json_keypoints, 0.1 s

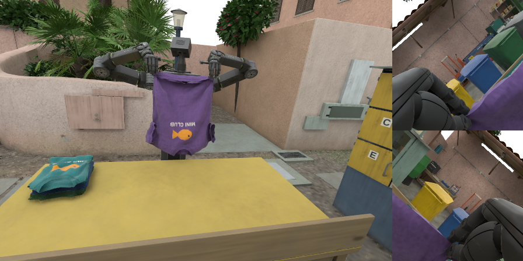R 410 -159 1279, 46 12 -88, 85 23 47, 0, tips 12 33 104, 19 43 106, 2 41 105, -11 38 102, -23 40 92. L 407 145 1278, 46 -13 -88, -85 22 -48, 0, tips 13 -30 105, 19 -42 105, 7 -42 106, -11 -38 102, -23 -40 92. Base. Camera 1460 -169 1329, -92 22 -32, 21 98 7
{"right": {"points": [355.0, -174.3, 1384.2, 401.4, -161.7, 1273.8, 418.4, -157.1, 1283.3], "thumb": [12.3, 33.4, 104.2], "index": [18.6, 42.7, 105.7], "middle": [2.3, 41.5, 105.1], "ring": [-10.6, 38.4, 102.4], "little": [-23.5, 39.6, 92.0]}, "left": {"points": [352.0, 159.7, 1383.4, 398.6, 146.9, 1273.1, 415.6, 142.4, 1282.7], "thumb": [12.5, -30.4, 104.9], "index": [18.8, -41.8, 105.4], "middle": [7.0, -41.6, 105.9], "ring": [-10.7, -38.1, 102.2], "little": [-23.3, -39.8, 91.7]}, "base": [0.0, 0.0, 0.000]}

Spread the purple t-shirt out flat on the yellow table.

{"right": {"points": [353.9, -177.9, 1383.7, 400.5, -165.1, 1273.4, 417.4, -160.5, 1282.9], "thumb": [17.8, 68.1, 83.0], "index": [14.8, 20.5, 93.6], "middle": [4.2, 32.4, 99.9], "ring": [-10.6, 38.3, 102.4], "little": [-23.2, 40.3, 91.9]}, "left": {"points": [350.9, 156.3, 1383.6, 397.6, 143.8, 1273.3, 414.6, 139.3, 1282.9], "thumb": [17.0, -61.8, 89.0], "index": [15.1, -23.5, 96.5], "middle": [4.3, -32.8, 101.4], "ring": [-10.7, -38.5, 102.1], "little": [-23.1, -39.3, 91.6]}, "base": [-35.2, 0.3, 0.001]}
